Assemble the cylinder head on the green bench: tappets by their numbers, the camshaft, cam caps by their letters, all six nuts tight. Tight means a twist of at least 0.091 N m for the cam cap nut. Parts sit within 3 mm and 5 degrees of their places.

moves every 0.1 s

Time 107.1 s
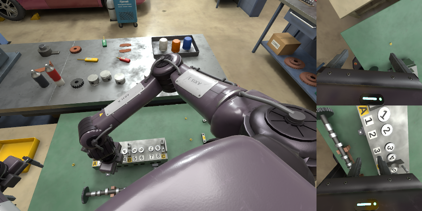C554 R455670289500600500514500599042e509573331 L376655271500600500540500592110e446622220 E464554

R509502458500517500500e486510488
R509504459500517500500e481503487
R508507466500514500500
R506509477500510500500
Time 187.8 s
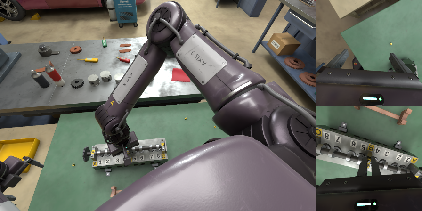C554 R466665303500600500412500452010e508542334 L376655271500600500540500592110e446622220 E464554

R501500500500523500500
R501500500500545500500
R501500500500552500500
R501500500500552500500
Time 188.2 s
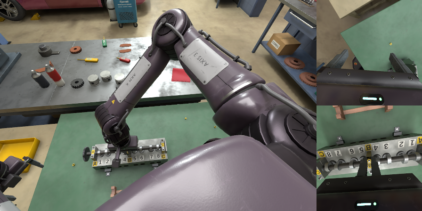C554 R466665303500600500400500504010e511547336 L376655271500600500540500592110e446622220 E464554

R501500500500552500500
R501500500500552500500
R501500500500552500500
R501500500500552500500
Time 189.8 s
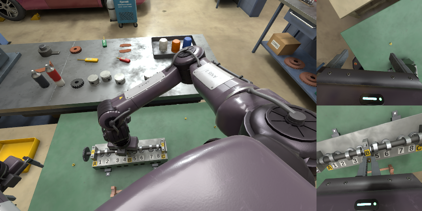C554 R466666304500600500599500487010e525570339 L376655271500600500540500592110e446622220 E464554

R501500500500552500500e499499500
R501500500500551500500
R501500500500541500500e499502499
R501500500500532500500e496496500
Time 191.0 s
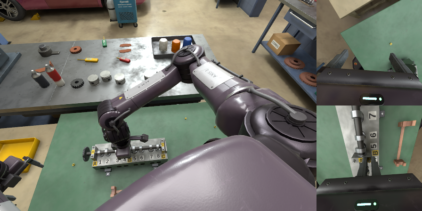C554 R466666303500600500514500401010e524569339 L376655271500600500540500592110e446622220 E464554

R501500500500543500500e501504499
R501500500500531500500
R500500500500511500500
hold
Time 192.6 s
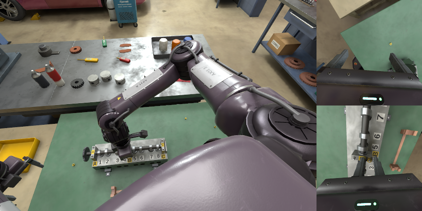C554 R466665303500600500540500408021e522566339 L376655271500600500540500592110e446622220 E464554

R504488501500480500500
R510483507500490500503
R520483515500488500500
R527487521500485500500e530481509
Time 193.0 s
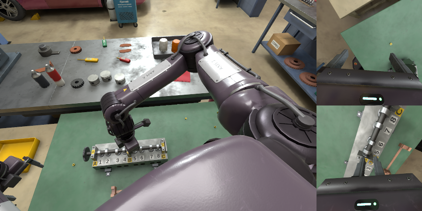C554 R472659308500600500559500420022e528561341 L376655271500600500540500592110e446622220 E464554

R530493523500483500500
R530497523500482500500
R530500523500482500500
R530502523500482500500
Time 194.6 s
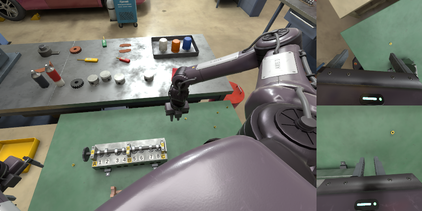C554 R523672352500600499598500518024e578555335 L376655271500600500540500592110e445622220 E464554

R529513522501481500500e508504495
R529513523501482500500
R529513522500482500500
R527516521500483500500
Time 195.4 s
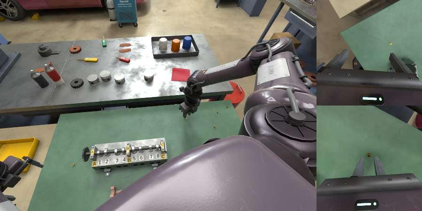C554 R542688368500600500583500556024e578561334 L376654271500600500540500592110e445622220 E464554

hold
R499500499
R500499499
hold
hold
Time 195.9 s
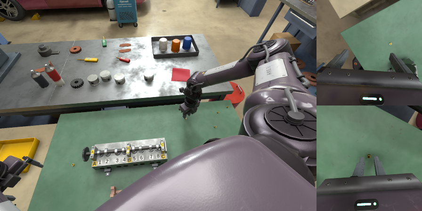C554 R542689368500600500583500556024e577562334 L376654271500600500540500592110e445622220 E464554

hold
R499498499
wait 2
R500499498
hold
R500500498
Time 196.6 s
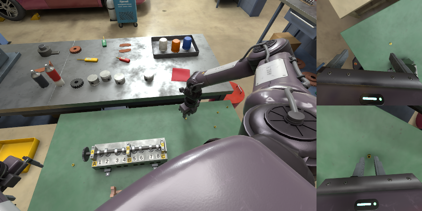C554 R542689368500600500583500556024e578562334 L376654271500600500540500592110e445622220 E464554

R500506498500501500500
R500512498
R500514498501501500500
R500513498
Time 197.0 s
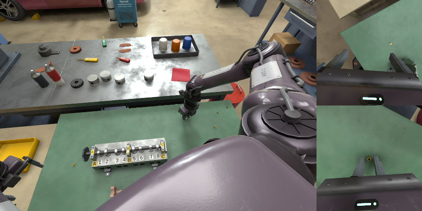C554 R542694367500600500584500555024e575565335 L376654271500600500540500592110e445622220 E464554

R500508499
R500502499500500500500
hold
R500498498500500500476
hold
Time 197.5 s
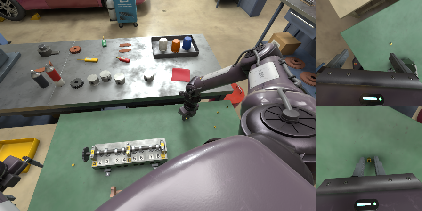C554 R542696367500600500584500555024e574566335 L376654271500600500540500592110e445622220 E464554

hold
hold
hold
hold
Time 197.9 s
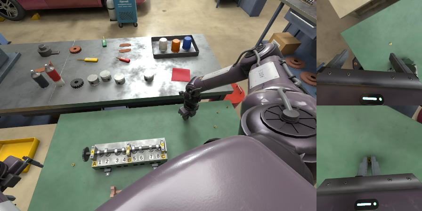C554 R542696367500600500584500555010e574566335 L376654271500600500540500592110e445622220 E464554

hold
hold
R497492498500498500500
R492485495500496500500
R481481490500491500500
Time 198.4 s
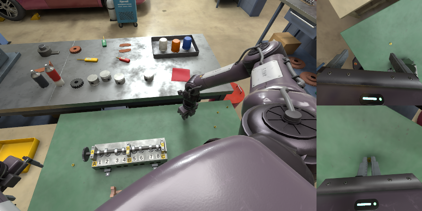C554 R539692366500600500581500559010e575564335 L376654271500600500540500592110e445622220 E464554

R471480485500486500500
R466482483500483499500
R465484482500482499500
R465485482500482500500
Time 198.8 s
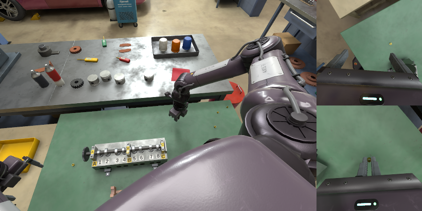C554 R525684359500600500563500578010e573562336 L376655271500600500540500592110e445622220 E464554

R465486482500482500500e482495508
R465486482500482500500e478495509
R464486482500482500500e478497508
R464486482500482500500e476496508
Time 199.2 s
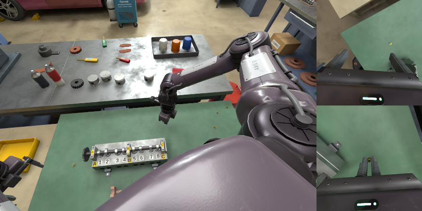C554 R511680352500600500541500591010e565560340 L376655271500600500540500592110e446622220 E464554

R465486482500483500500
R465486482500483500500
R465487482500482500500
R465488482500482500500
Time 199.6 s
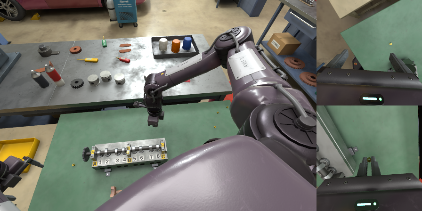C554 R493673343500600500511500599010e554558342 L376655271500600500540500592110e446622220 E464554

R465488481500482500500
R465488482500482500500
R465488482500482500500
R465489482500482500500
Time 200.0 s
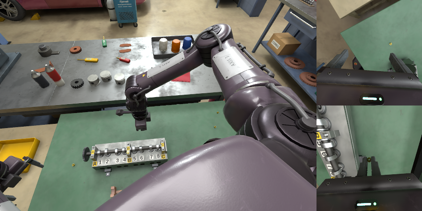C554 R477668335500600500483500599010e540557343 L376655271500600500540500592110e446622220 E464554

R465489482500483500500
R465489483500483500500
R465490483500482500500e462494493
R465491482500482500500
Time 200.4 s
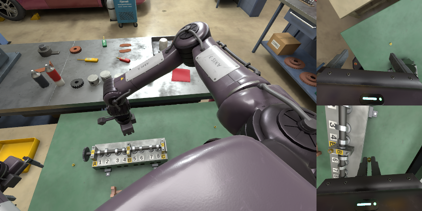C554 R462664327501600500457500590010e525555341 L376655271500600500540500592110e446622220 E464554

R465490482500482501500
R466490482500482501500
R466491482500482500500
R466492483500482500500
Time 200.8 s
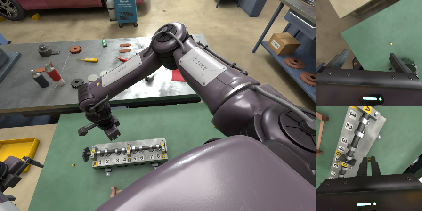C554 R446660319500600500433500575010e510553335 L376655271500600500540500592110e446622220 E464554

R466492483500483500500
R466492483500483500500
R466492483500482501500
R470494484500484501500
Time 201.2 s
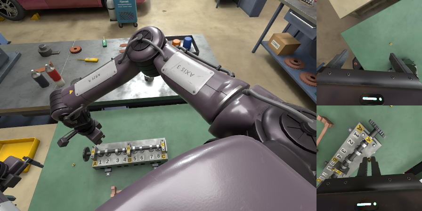C554 R432657313500600500418500557010e496552326 L376655271500600500540500592110e446622220 E464554

R474497486500486500500
R484505492500491500500
R495511497
R501508499500499501500
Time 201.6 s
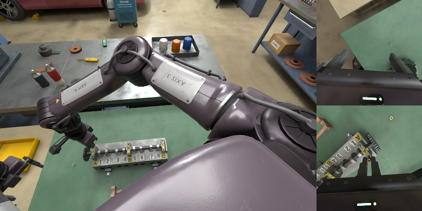C554 R425659309501600500410500544010e489553320 L377655271500600500540500592110e447622220 E464554

R502502500
hold
hold
hold
hold
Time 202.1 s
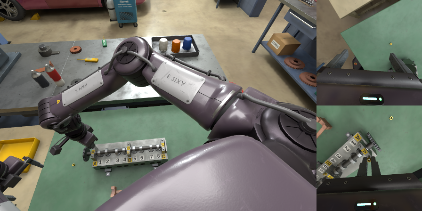C554 R424660309500600500410500544010e489554319 L377655271500600500540500592110e446622220 E464554

R502499500
R503499501
hold
hold
hold
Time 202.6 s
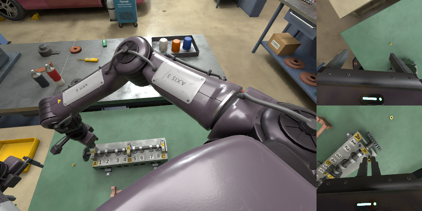C554 R425660309500600500410500544010e489554320 L376655271500600500540500592110e446622220 E464554

R501503499
R502506500
R502507500
R502507500
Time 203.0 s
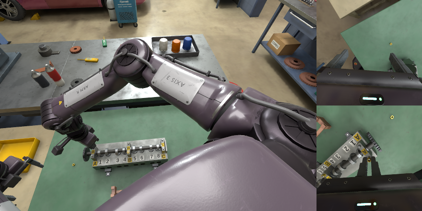C554 R425662309500600500410500544010e489555319 L377655271500600500540500592110e446622220 E464554

R502506499
R501504500
R502502500
hold
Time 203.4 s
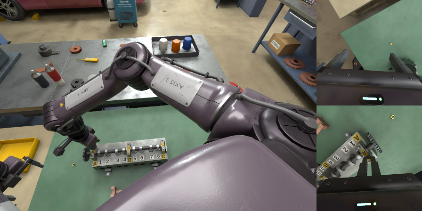C554 R425664309500600500410500544010e488556319 L376655271500600500540500592110e446622220 E464554

hold
R502501500500523500500
R502501500500545500500
R502501500500552500500
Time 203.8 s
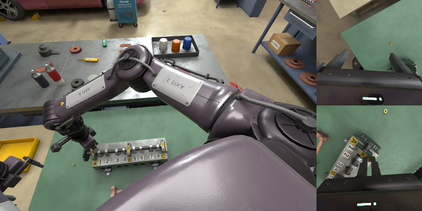C554 R425664309500600500423500564010e489559319 L376655271500600500540500592110e446622220 E464554

R501501500500553500500
R501501500500553500500
R501501500500553500500
R501501500500553500500
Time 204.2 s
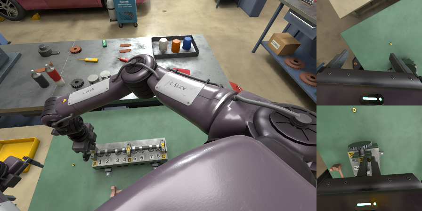C554 R425664309500600500502500600010e491566320 L376655271500600500540500592110e446622220 E464554

R501501500500553500500
R501501501500553500500
R501501501500553500500
R501501501501554500500
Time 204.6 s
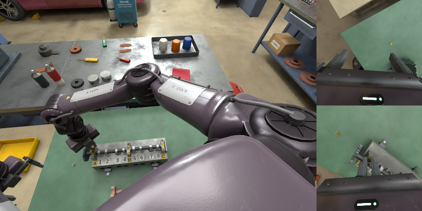C554 R424664309500600500574500568010e493572320 L376655271500600500540500592110e446622220 E464554

R502500501501554500500e502503499
R502500501500553501500
R502500501500552500500e499501499
R502500501501553500500e497498498
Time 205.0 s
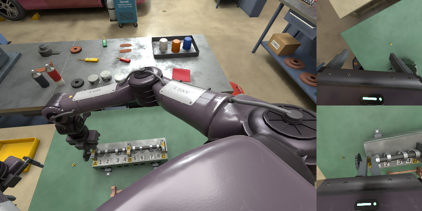C554 R425665309500600500600500493010e494573320 L376655271500600500540500592110e446622220 E464554

R502500501501553500500e498500498
R502500501500553500500e498500498
R502500501500553500500e498498499
R503500501500552500500
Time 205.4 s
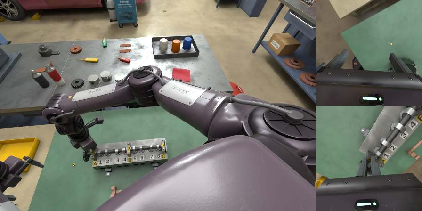C554 R425665309500600500563500422010e494573320 L377655271500600500540500592110e446622220 E464554

R503500501500552500500e498500499
R503500501500552500500
R503500501500552500500e497501498
R503500500500553499500e496498497
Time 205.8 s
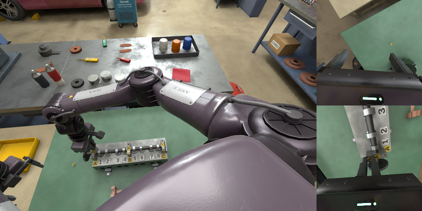C554 R425665309500600500488500401010e494573320 L377655271500600500540500592110e447622220 E464554

R503499500500553500500e498499499
R503499500500552500500
R503499500500552500500
R503499500500552500500
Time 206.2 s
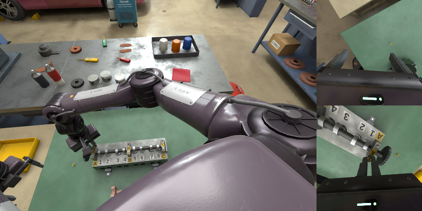C554 R425665309500600500426500432010e495575319 L377655271500600500540500592110e447622220 E464554

R503499500500549500510
R503499500500530500508
R502499500500510500500
hold
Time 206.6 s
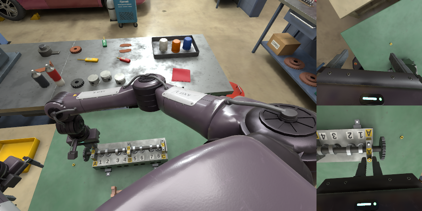C554 R425665309500600500401500483020e496579318 L377655271500600500540500592110e447622220 E464554

hold
hold
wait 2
R502499499
hold
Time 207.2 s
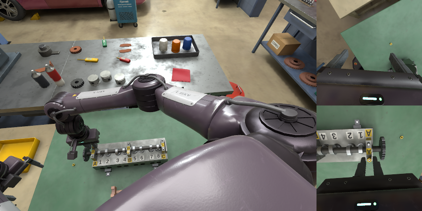C554 R425665309500600500401500483018e496579318 L376655271500600500540500592110e446622220 E464554

hold
R502499500500477500500
R502499500500454500500
R501499500500446500500e494487501
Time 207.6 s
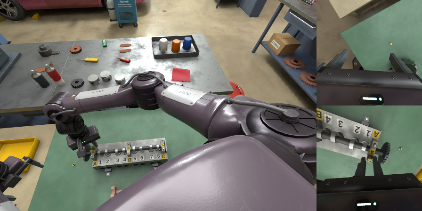C554 R425665309500600500413500450018e495577319 L376655271500600500540500592110e446622220 E464554

R501499499500446500500
R501499499500446500500
R502499500500446500500
R501499500500446500500e494486500
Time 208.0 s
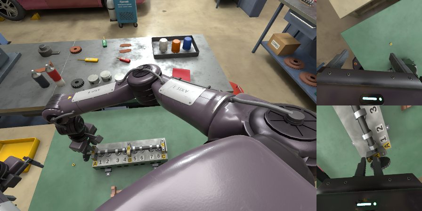C554 R425665309500600500489500401018e494572320 L376655271500600500540500592110e446622220 E464554

R502499500500445500500
R502499499500445500500
R502499499500446500500
R501499500500446500500
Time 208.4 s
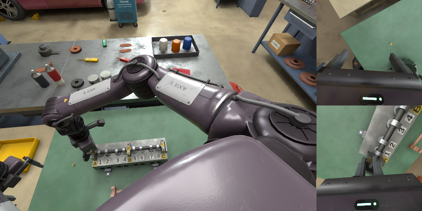C554 R425665309500600500567500426018e492566320 L376655271500600500540500592110e446622220 E464554

R501499500500446500500e492484496
R502499499500446500500
R501499500500446500500
R501499500500446500500
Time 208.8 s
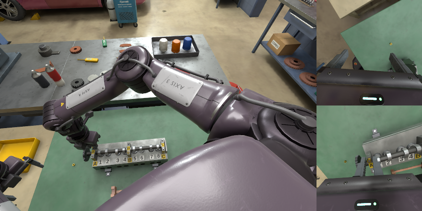C554 R425665309500600500600500500018e489559319 L376655271500600500540500592110e446622220 E464554

R502498499500446500500
R502499500500446500500e497494497
R501499500499446500500e499500498
R501499500499446500500e499500498
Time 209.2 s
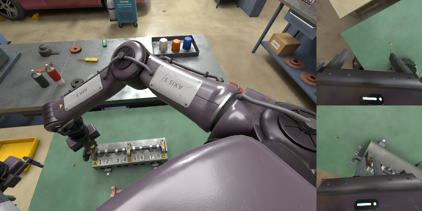C554 R425664309501600500567500574018e488555318 L377655271500600500540500592110e446622220 E464554

R502499500500446501500e499500500
R502500499500446500500e500504499
R502500499500446500500e498502498
R502499499500446500500e499502499
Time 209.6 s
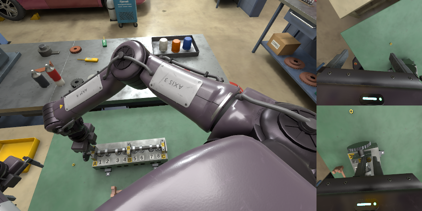C554 R425665309500600500490500599018e488555318 L377655271500600500540500592110e447622220 E464554

R501498500500446500500e498501498
R502500500500445500500e499503499
R501499500500445500500e499501498
R502500499499446500500e500502499
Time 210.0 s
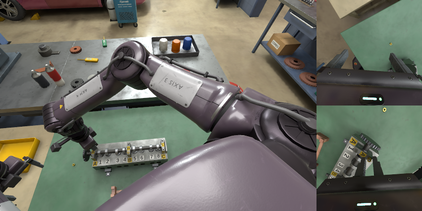C554 R425665309500600500419500559018e487555318 L377655271500600500540500592110e446622220 E464554

R501499500499446500500
R502499500500446500500
R501498499500450501500
R502499499500469500500
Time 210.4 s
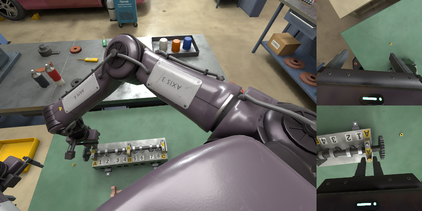C554 R425664309500600500401500487018e486550316 L377655271500600500540500592110e446622220 E464554

R502499500500490500500
hold
R501499500500500500483
hold
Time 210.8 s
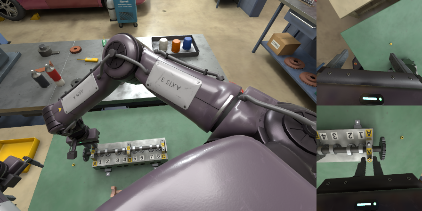C554 R425664309500600500402500482018e485549315 L377655271500600500540500592110e446622220 E464554

hold
hold
hold
hold
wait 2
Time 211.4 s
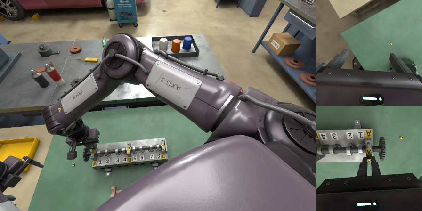C554 R425664309500600500402500483010e485549315 L377655271500600500540500592110e447622220 E464554

R502499500500524500500
R502499500500547500500
R502499500500553501500
R502499500500554501500
